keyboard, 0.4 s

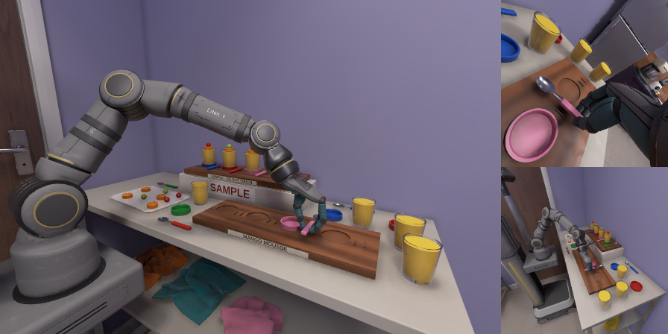R 127 234 471, 0 100 0, 85 0 -52, 8, tips 13 28 104, 20 48 105, 6 48 105. Base. Camera 283, 0 21 98, 100 0 0

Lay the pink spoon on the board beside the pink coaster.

> d2 f12 x8 thumb -1 -2 1 index 1 1 1 middle -1 1 1
